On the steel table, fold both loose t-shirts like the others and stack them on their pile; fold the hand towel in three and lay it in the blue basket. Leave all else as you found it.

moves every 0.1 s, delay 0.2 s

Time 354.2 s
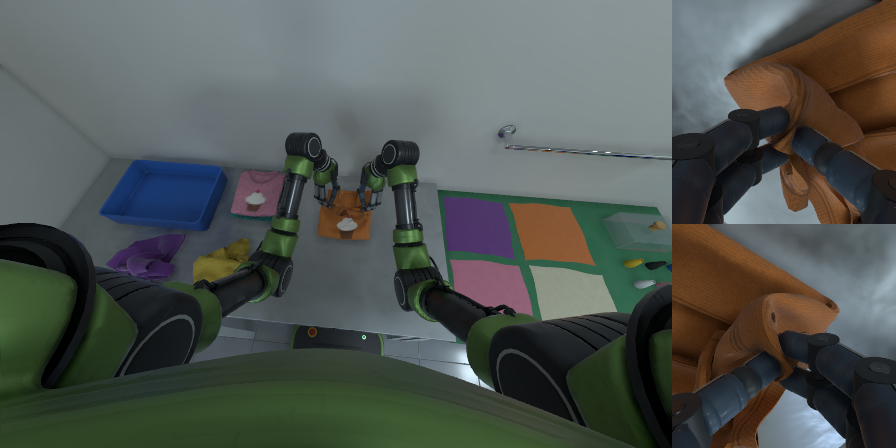C561 R522671357487594467552478417000t500491645i512505647m488503647e546648281 L490671362504594465570522568000t500513645i512495647m488497647e452647293 E505562

hold
R500499502 L501500501
R500500505 L501500504499500500500
R501500510499500500500 L502500509
R502501515498500500500 L502501514498500500500
R503503519497500501500 L502503518497500500500
R503506520497500501500 L502506519497500500500
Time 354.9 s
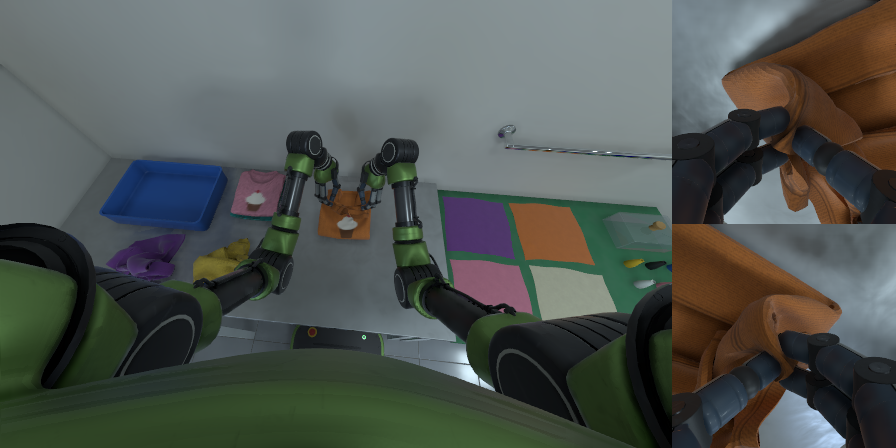C561 R523671360487593466552477418000t500491645i512505647m488503647e546646284 L491671365504593464570523568000t500513645i512495647m488497647e453646296 E505562

R503511519497500500500 L502511518497500500500
R502516517497500500500 L502517516497500500500
R501521515 L501520513498500501500
R501522513498500500500 L501522510498500501500
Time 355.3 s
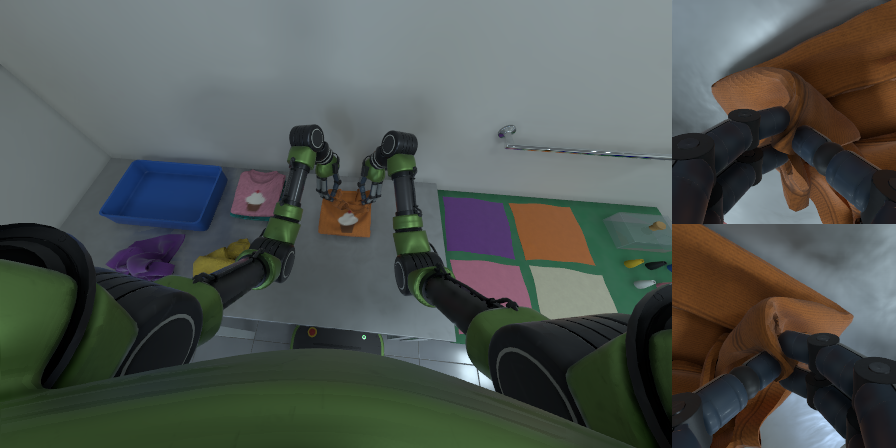C561 R524675367487591462552474419000t500491645i512505647m488503647e546642291 L492675371504591460570526566000t500512645i512495647m488497647e454642301 E505562

R501521510498500499500 L501521507
R501518507 L501518505499500501500
R500513504 L500513502
R500509502500500499500 L500509501500501501500
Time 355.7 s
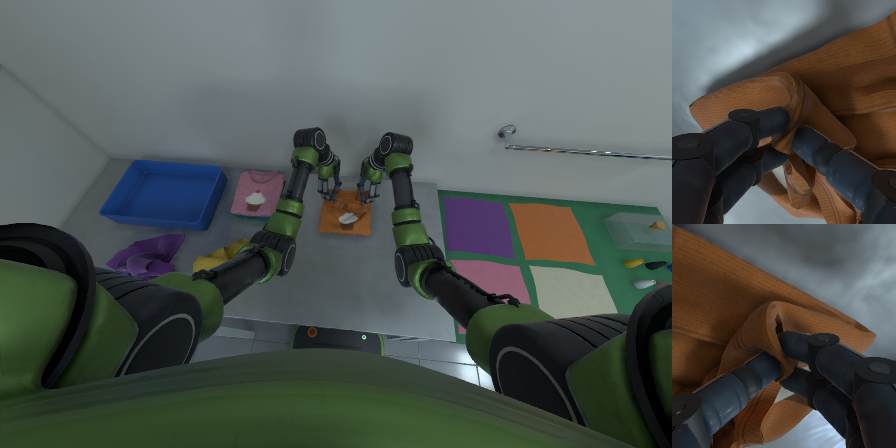C561 R524682371487590459552471420000t500491645i512505647m488503647e546640294 L492682374503590458570529566000t500512645i512495647m488497647e455640304 E505562

R500504501
hold
hold
hold
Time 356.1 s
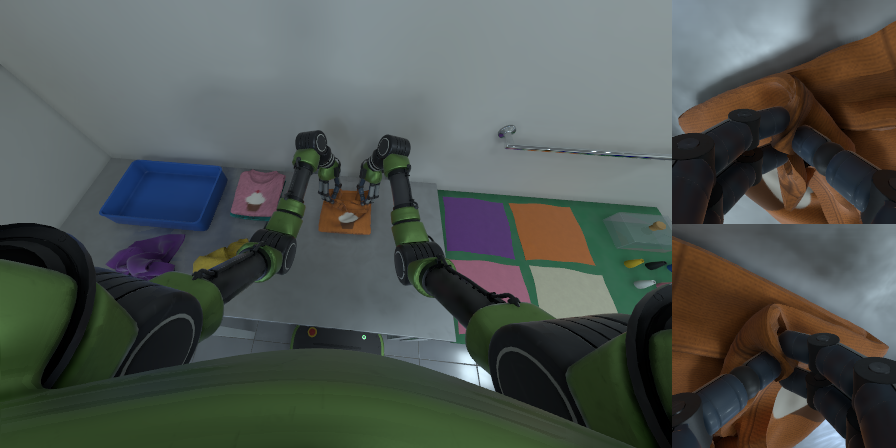C561 R524685372488590459552470420000t500491645i512505647m488503647e546640295 L492685375502590457570529565000t500512645i512495647m488497647e455640304 E505562

hold
Rt500515493i500489494m500487493 Lt500484493i500511494m500513493
R500499499501500500500t500506497i500498497m500498497 L500499499501500500500t500493496i500502497m500502496
R500499499502500500500t500493499i500511499m500512499 L500500499502500500500t500505499i500489499m500488499
R500500499503500500500t500486501i500516500m500518500 L500500499503500500500t500511500i500484500m500482499
R499500500504500500500t500484501i500516500m500518500 L501500499504500500500t500512501i500484500m500482500
R499500501506500499500t500491501i500510501m500511500 L501499501505500499500i500491500m500489500
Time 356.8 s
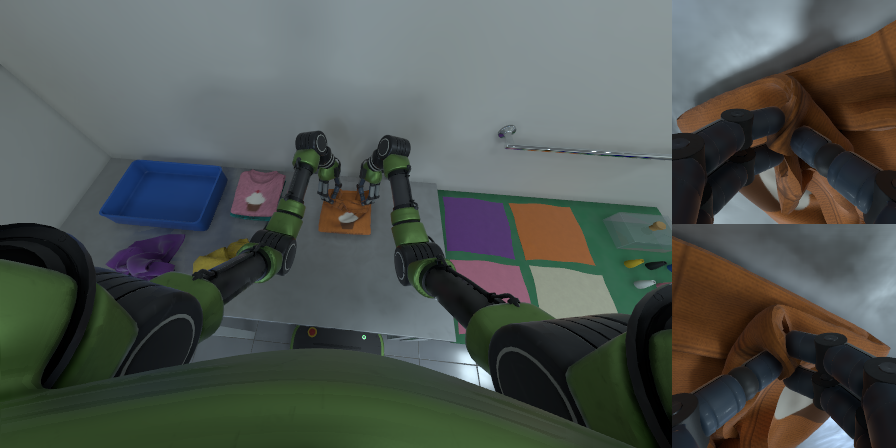C561 R524685372488591461552472419010t500485644i512513646m488512646e546640294 L492685375502591459570528565012t500516644i512487646m488488646e455641304 E505562

R499500503507500499500i500504500m500504500 L502499502507500499500t500502501m500496501
R499500504508500499500 L502500504509500499500
R498500506512500499500 L503501506512499499500t500498499i500501500m500501500
R498501508516501499500t500502500i500499500m500499500 L504501508515498498500t500494498i500505500m500505499
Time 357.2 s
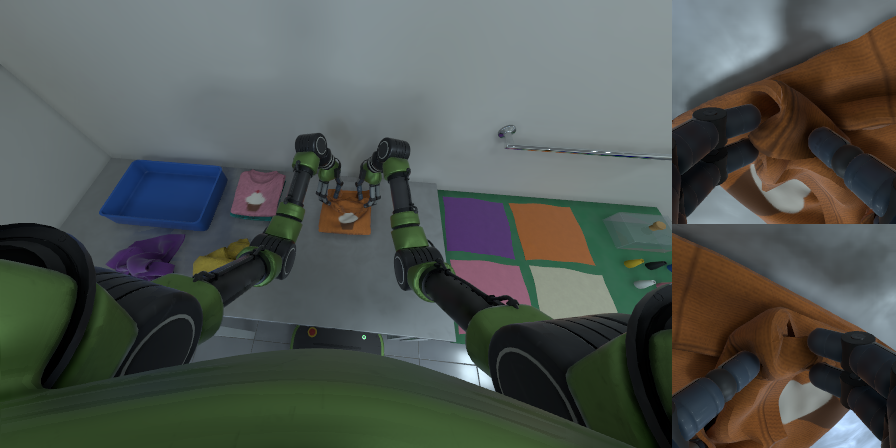C561 R524685373489594468551477417029t500476645i512522646m488522646e546642291 L493685376503594466570522567028t500523646i512478646m488478647e455642301 E505562

R498502511518501499500t500506498i500496499m500496499 L505501510518498497500t500494498i500505499m500506498
R498501514519502499500t500508498i500494499m500494499 L505501513519498497500t500497499m500503499
R498500517520502499500t500498501i500501501m500501501 L505501516520498497500t500499500i500501500m500501500
R498501518520502499500m500503501 L505500518520498498500t500501501
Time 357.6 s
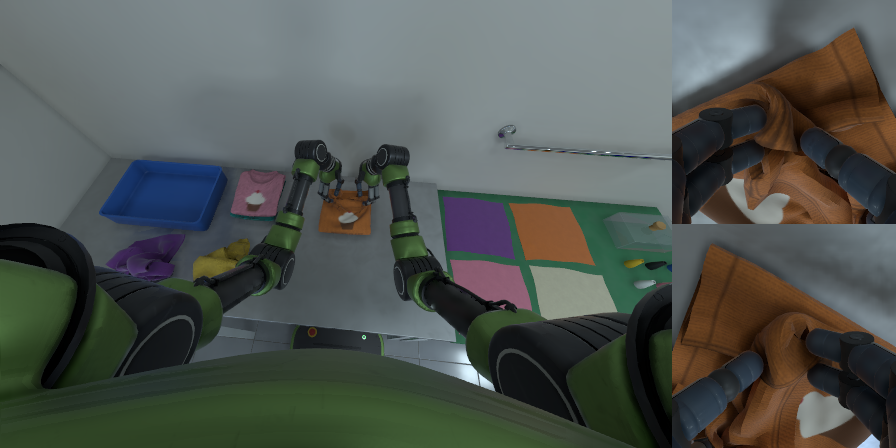C561 R524686377490598484550491414023t500480644i512520646m488520646e546645287 L494685380506598482570509571019t500518644i512482646m488482646e454645297 E505562

R499500518520501499500i500503501 L504501517520499498500i500499501m500499501
R499500517520501499500t500498500 L504500517520499497500t500505501i500496501m500496501
R500500517520501499500 L503500517519499497500
R501500518519501499500 L503499517519499497500
